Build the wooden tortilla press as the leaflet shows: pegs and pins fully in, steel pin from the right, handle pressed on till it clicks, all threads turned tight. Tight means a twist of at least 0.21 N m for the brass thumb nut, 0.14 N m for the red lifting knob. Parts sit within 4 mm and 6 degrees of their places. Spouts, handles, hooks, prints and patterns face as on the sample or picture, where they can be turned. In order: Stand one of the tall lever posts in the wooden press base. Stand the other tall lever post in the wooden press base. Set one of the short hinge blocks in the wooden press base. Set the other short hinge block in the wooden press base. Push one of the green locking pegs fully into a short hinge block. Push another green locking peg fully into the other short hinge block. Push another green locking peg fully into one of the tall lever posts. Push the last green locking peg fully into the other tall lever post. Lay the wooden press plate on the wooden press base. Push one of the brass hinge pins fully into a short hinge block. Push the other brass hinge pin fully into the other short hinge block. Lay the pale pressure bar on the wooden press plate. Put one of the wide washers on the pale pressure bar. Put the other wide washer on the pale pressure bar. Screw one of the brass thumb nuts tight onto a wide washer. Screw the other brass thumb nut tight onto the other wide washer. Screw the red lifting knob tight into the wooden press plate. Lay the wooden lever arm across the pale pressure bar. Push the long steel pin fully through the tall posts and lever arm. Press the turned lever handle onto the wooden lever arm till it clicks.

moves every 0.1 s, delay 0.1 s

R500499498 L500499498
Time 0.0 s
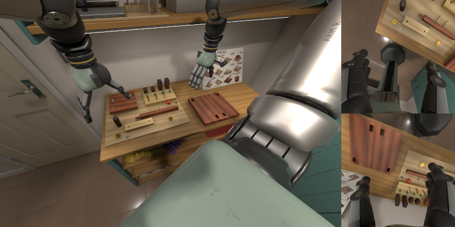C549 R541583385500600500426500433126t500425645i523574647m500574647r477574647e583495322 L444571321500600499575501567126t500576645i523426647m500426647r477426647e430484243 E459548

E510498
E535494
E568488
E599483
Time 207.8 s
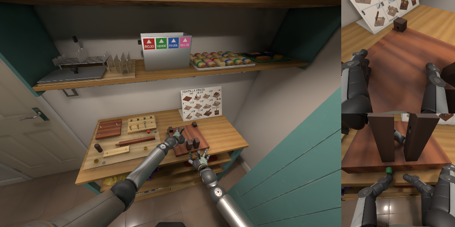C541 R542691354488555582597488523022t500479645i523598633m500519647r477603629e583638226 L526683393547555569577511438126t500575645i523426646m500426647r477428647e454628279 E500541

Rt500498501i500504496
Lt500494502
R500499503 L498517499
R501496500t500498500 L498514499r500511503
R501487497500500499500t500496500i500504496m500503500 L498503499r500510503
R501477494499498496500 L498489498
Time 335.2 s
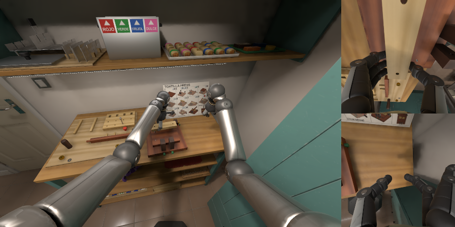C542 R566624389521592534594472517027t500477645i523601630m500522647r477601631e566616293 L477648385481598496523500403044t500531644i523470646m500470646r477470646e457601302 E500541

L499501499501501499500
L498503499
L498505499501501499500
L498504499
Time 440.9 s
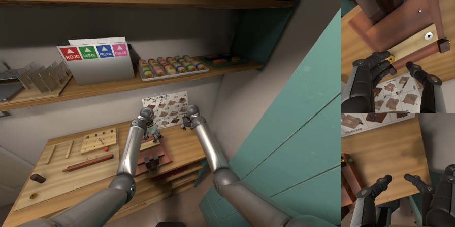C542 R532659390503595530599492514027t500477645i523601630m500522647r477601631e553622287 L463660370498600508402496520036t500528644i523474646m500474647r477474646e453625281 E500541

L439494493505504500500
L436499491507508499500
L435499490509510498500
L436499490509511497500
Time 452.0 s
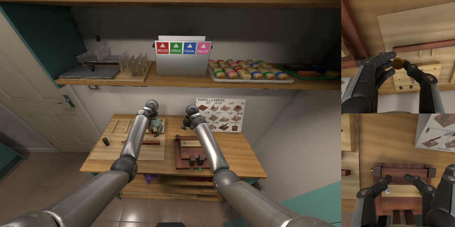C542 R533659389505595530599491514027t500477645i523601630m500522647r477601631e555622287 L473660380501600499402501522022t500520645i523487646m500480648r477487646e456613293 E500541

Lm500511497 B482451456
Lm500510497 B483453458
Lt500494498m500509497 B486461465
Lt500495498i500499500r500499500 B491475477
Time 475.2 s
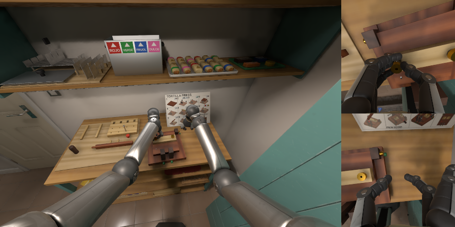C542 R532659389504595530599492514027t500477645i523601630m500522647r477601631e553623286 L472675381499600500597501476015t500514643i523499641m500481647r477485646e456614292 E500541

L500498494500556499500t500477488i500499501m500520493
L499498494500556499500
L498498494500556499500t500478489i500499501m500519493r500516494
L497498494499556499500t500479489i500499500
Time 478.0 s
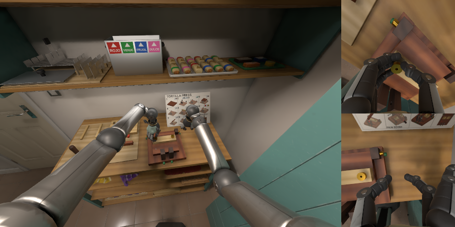C542 R532659389504595530599492514027t500477645i523601630m500522647r477601631e554623286 L469675381499600500569500573015t500514643i523497642m500482647r477485646e443589311 E500541

L499498497t500496499i500499500m500504499r500503499
L498498496t500500499i500502499m500500499r500499500
L497498496t500500499i500501499m500500499
L498499496500498500500i500500499m500499500r500499500
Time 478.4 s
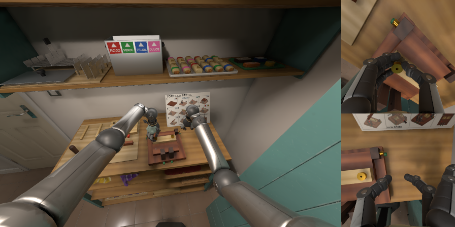C542 R532659389504595530599492514027t500477645i523601630m500522647r477601631e554623286 L469675381499600501568500573018t500517644i523496642m500481647r477483646e443590310 E500541

L499499496500488500500t500499499i500499500r500499500
L499499495501476500500t500501499i500496500m500496500r500497500
L499499494501462500500t500506500i500488502m500493500r500493500e498511495
L499498493501450500500t500510500i500484503r500493500e499514493
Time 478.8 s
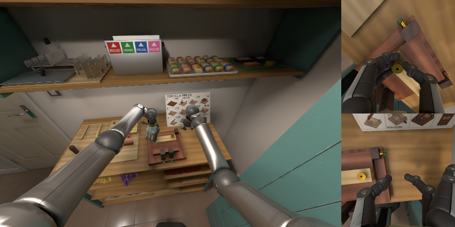C542 R532659389504595530599492514027t500477645i523601630m500522647r477601631e554623286 L468675380499600501548499588022t500518644i523494642m500479647r477481647e442592309 E500541

L500498493500445500500t500509501i500485504m500497500r500495500e502513493
L501499494500444500500t500505501i500490503e503512493
L502499494501444500500i500494502m500501500
L503499494501444501500
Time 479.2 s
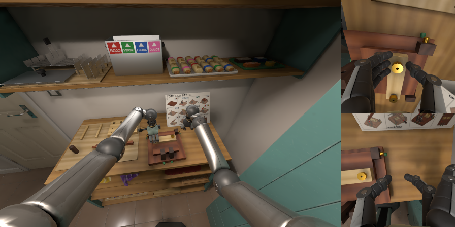C542 R532659389504595530599492514027t500477645i523601630m500522647r477601631e554623286 L468675378499600500469499595035t500527645i523478646m500474647r477475647e442599306 E500541

L504499494501443501500
L504499495501443500500i500499500
L503498496501445500500i500499500
L504498497500444500500
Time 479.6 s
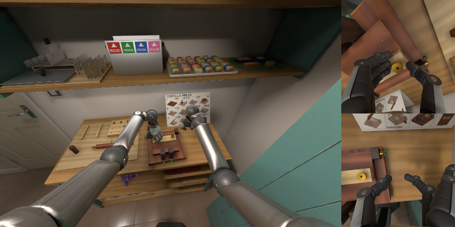C542 R532659389504595530599492514027t500477645i523601630m500522647r477601631e554623286 L470675377499600500408499540034t500527645i523476646m500475647r477475647e445606301 E500541

L504499498500444501500
L504499499501444501500
L504499499501444501500
L504499500501445500500
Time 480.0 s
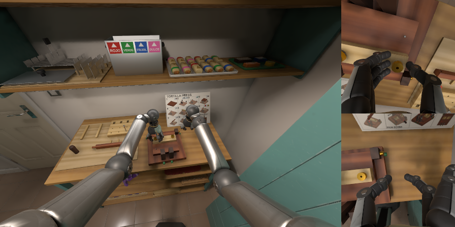C542 R532659389504595530599492514027t500477645i523601630m500522647r477601631e554623286 L471675377499600499409498459034t500527645i523475647m500475647r477475647e449612296 E500541

L503499501501444501500
L502499502501444501500
L501498503501445501500
L500499502501445501500
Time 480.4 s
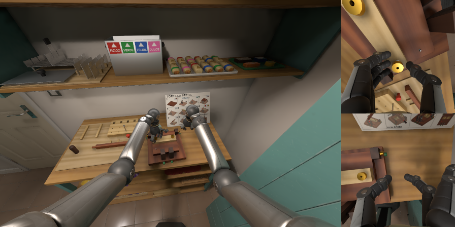C542 R532659389504595530599492514027t500477645i523601630m500522647r477601631e554623286 L472675378499600498470498405034t500527645i523475647m500475647r477475647e452615292 E500541

L499499502501444501500
L499499502501444501500
L498499502501445501500
L497499502501445501500
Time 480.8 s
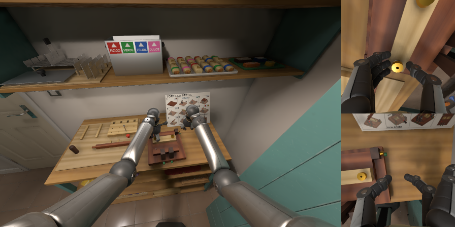C542 R532659389504595530599492514027t500477645i523601630m500522647r477601631e554623286 L472675380500600498551499414034t500527645i523475647m500475647r477475647e453616291 E500541

L496499501501444501500
L496499500501444501500
L496499499501445501500
L496498498501445501500
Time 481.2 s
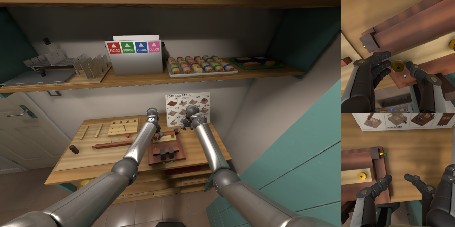C542 R532659389504595530599492514027t500477645i523601630m500522647r477601631e554623286 L470675381500600499598500480034t500527645i523475647m500475647r477475647e455615292 E500541

L496498498501444501500
L496499497501444501500
L497499496501444501500
L497499495500444500500
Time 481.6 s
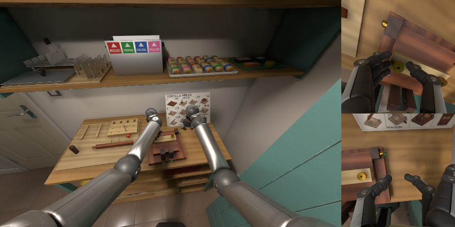C542 R532659389504595530599492514027t500477645i523601630m500522647r477601631e554623286 L469675380500600501580500559034t500527645i523475647m500475647r477475647e458612294 E500541

L498498495500445500500e511486509
L498498494500445501500e511485509
L499498494500444501500e513483509
L500499494500447501500e512483508
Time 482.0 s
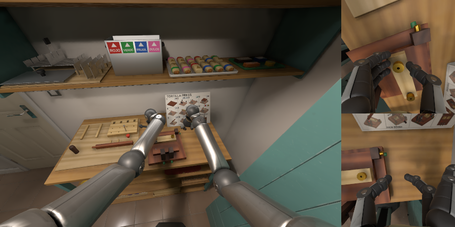C542 R532659389504595530599492514027t500477645i523601630m500522647r477601631e554623286 L468675379500600501510499599034t500527645i523475647m500475647r477475647e462608297 E500541

L501499495500468501500e508488506
L500498497500489500500
L499498498
hold
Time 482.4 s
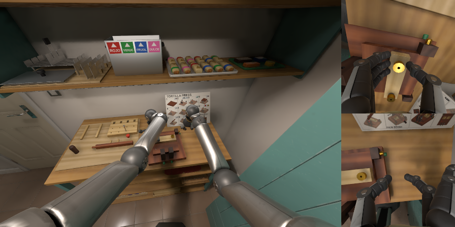C542 R532659389504595530599492514027t500477645i523601630m500522647r477601631e553623286 L468675378499600501470499596034t500527645i523475647m500475647r477475647e465604299 E500541

hold
hold
L499499500t500496500i500503500m500504500r500503500
L498499502t500493500i500507500m500507500r500507500
Lt500490500i500510500m500510500r500510500
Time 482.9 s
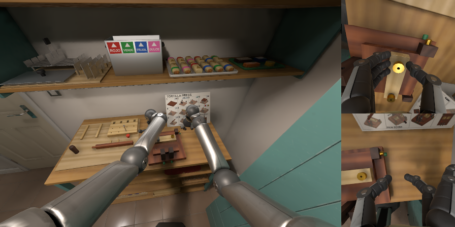C542 R532659389504595530599492514027t500477645i523601630m500522647r477601631e554623286 L468675378499600501471499596033t500526645i523476647m500476647r477476647e465603299 E500541

L499498499500502500500t500495500i500505500m500505500r500505500
L499498500500511500500t500495500i500505500m500500499r500505500
L499498501500524500500t500497499i500501500m500504499r500502500
L499499502500539500500t500484493i500508497m500512496r500509497
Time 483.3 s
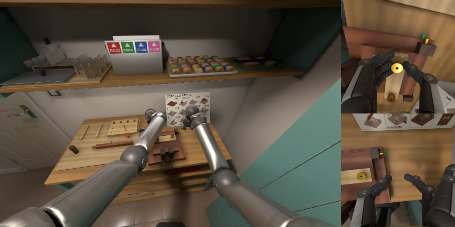C542 R532659390504595530599492514027t500477645i523601630m500522647r477601631e554623286 L468675379499600500478499597021t500519645i523484647m500480647r477483647e465603299 E500541

L500499502500550500500t500476487i500512495m500518494r500513494e490513494
L501499502500554500500t500477488i500512495m500518494r500514494
L502498501500556500500t500476487i500508496m500520492r500515493
L503498500501556500500t500474485i500505497m500522491r500516493
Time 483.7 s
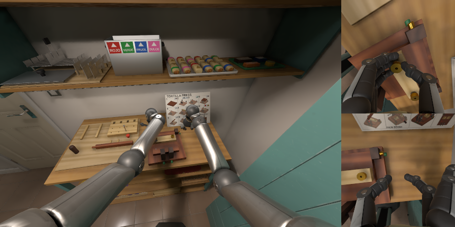C542 R532659389504595530599492514027t500477645i523601630m500522647r477601631e554623286 L468675381499600500544500590017t500515643i523494643m500480647r477485646e461607297 E500541

L503498499501556499500t500473485i500504499r500517493
L503498498500556499500m500523491r500518492
L503498497500557500500r500518493
L503498496500556500500
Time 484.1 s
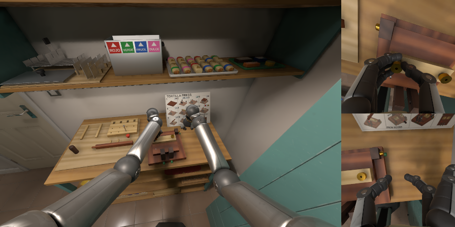C542 R532659389504595530599492514027t500477645i523601630m500522647r477601631e553623286 L470675381499600501596501527016t500514643i523500640m500480647r477485646e457613293 E500541

L502498496500555499500t500474486m500522492r500517493
L501498495499556499500t500475487i500499500
L501498495499556499500
L500498494499556499500t500477488i500498501m500521492r500516494
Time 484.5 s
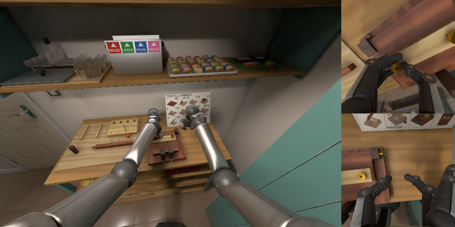C542 R532659389504595530599492514027t500477645i523601630m500522647r477601631e553623286 L472675380499600501585502447017t500514643i523500640m500480647r477485646e454616290 E500541

L499498494500555499500
L498498494499556499500t500478489
L497498495499556500500r500515494
L496498495499556500500
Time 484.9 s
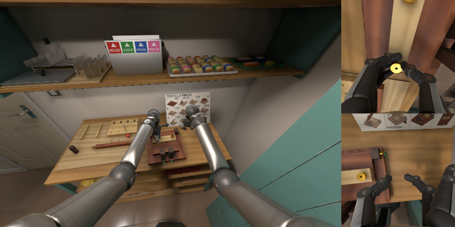C542 R532659389504595530599492514027t500477645i523601630m500522647r477601631e553623286 L472675378499600501517501401017t500514643i523499641m500480647r477484646e453618289 E500541

L496498495499555499500t500479490m500520493
L495498496499555499500e494489512
L495498497499556500500t500480490i500499501e493486515
L494499498499556500500i500498501
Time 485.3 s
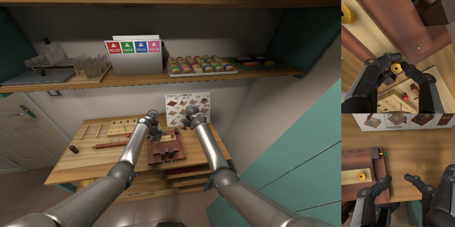C542 R532659389504595530599492514027t500477645i523601630m500522647r477601631e553623286 L471675377500600501438501421017t500514643i523499641m500480647r477484646e451617290 E500541

L494498499499556500500t500481491r500514495
L495498500499555500500t500482491m500520493
L495498501499555500500
L495498501499556500500
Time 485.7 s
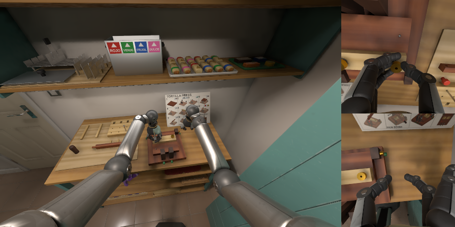C542 R532659390504595530599492514027t500477645i523601630m500522647r477601631e553623287 L470675377499600501400499494017t500514644i523497642m500480647r477484647e448612296 E500541

L496498502499556501500
L496498503499555501500
L497498503499555500500
L498498503499556500500
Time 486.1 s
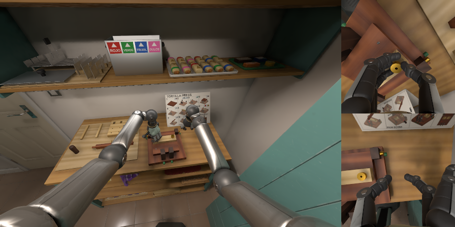C542 R532659390504595530599492514027t500477645i523601630m500522647r477601631e554623286 L468675378499600501428499570017t500514643i523497642m500480647r477484647e443603303 E500541

L499498503499555500500
L500498503500556500500
L500498503500556500500t500483492m500519493e502486507
L501498502500556500500
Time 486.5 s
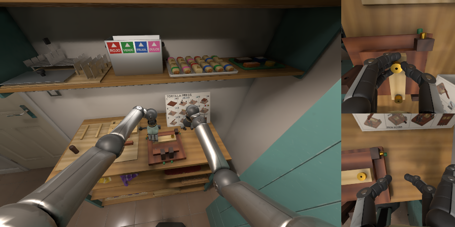C542 R532659389504595530599492514027t500477645i523601630m500522647r477601631e554623286 L468675380499600500504500600017t500514643i523497642m500480647r477484647e442595308 E500541

L502498501500552501500i500499500
L500498500501532500500
L499498499501512500500
hold
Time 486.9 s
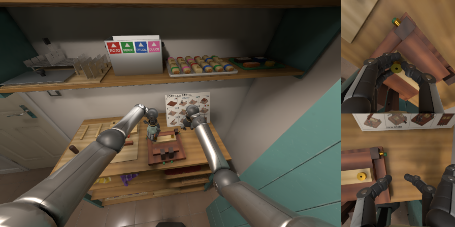C542 R532659389504595530599492514027t500477645i523601630m500522647r477601631e553623286 L469675381499600501567500574017t500515644i523496642m500481647r477485647e443591310 E500541

hold
L497498498t500491496m500509497r500507497
L496498497t500499500m500500501r500500501
Lt500501500m500499500r500499500
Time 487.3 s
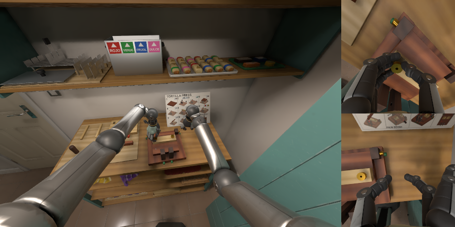C542 R532659389504595530599492514027t500477645i523601630m500522647r477601631e553623286 L469675381499600501569500573018t500516644i523496642m500481647r477485646e442591310 E500541

L497498497500498500500i500499500
L498498496500488499500i500498500m500498499r500499499
L499498495501474499500t500499499m500498500r500498500
L499499494501459500500t500503499i500494501m500495500r500494500
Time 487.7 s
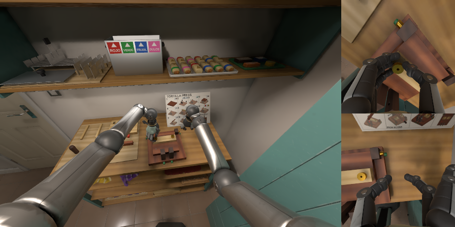C542 R532659389504595530599492514027t500477645i523601630m500522647r477601631e554623286 L468675380499600501559500581021t500518645i523495642m500480647r477483647e442592309 E500541

L500499493501448500500t500508500i500485503m500493500r500492500
L501499493501443499500t500509500i500484503m500495500r500494500
L501499493501441499500t500506501i500487503m500499500e504515492
L502499494501441500500e506515491
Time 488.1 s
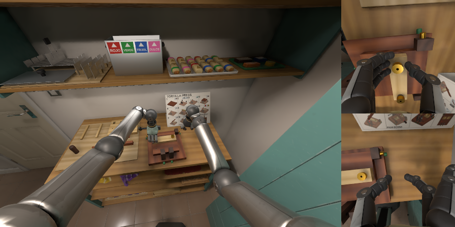C542 R532659389504595530599492514027t500477645i523601630m500522647r477601631e554623286 L468675379499600502486498599034t500525645i523481645m500474647r477476647e441597307 E500541

L503499495501441500500i500496501e508516490
L504498495501442500500e509516489
L504499495501442499500t500499500e510517487
L504499496501441499500e511517486
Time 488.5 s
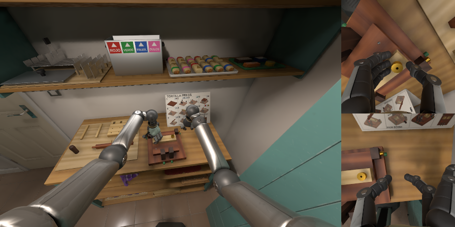C542 R532659389504595530599492514027t500477645i523601630m500522647r477601631e554623286 L469675377498600501415498553035t500527645i523476646m500475647r477476647e444605302 E500541

L504499497501441500500e511515487
L505498499501442500500e509513488
L504499500501442500500
L504499500501442500500
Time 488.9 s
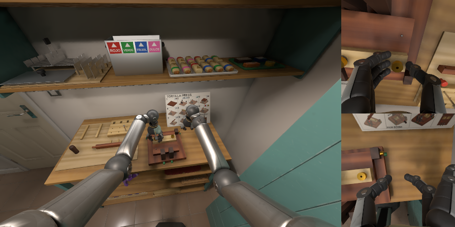C542 R532659389504595530599492514027t500477645i523601630m500522647r477601631e554623286 L471675377499600501405499468034t500526645i523476646m500475647r477476647e449613295 E500541

L503499501501442500500
L502499502502442500500
L501499502501442500500
L501498503501442500500
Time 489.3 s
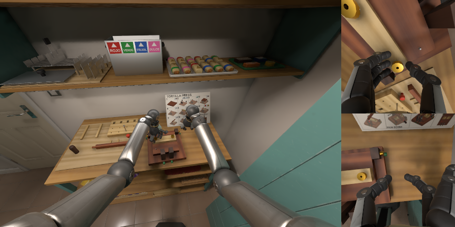C542 R532659389504595530599492514027t500477645i523601630m500522647r477601631e554623286 L472675378499600500463500407034t500526645i523476646m500475647r477476647e451617291 E500541

L500499503501442500500
L499499503501442501500
L498499502501442501500
L497498502502442500500
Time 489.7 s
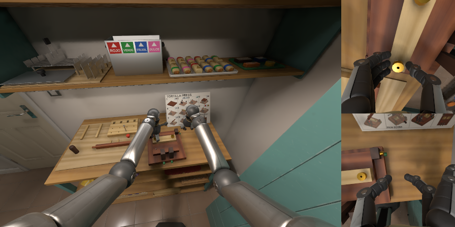C542 R532659390504595530599492514027t500477645i523601630m500522647r477601631e554623286 L472675380499600500547501412034t500526645i523476646m500475647r477476647e453617291 E500541

L496499501502442500500
L496499500501442500500
L496499500501442500500
L496499499501442500500
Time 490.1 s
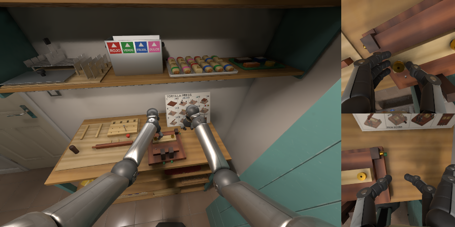C542 R532659390504595530599492514027t500477645i523601630m500522647r477601631e554623286 L470675381500600501598501480034t500526645i523476646m500475647r477476647e455616292 E500541

L496499497500446500500
L497498497500466500500
L498498498500487501500
hold
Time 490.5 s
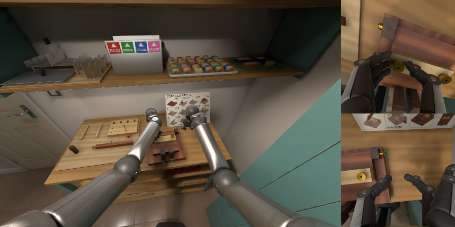C542 R532659389504595530599492514027t500477645i523601630m500522647r477601631e554623286 L469675381500600501591500541034t500526645i523476646m500475647r477476647e457613294 E500541

hold
L502499500t500498500i500501500m500502500r500502500
L504499501t500494500i500505500m500506500r500505500
L504499500t500491500i500508500m500509500r500509500
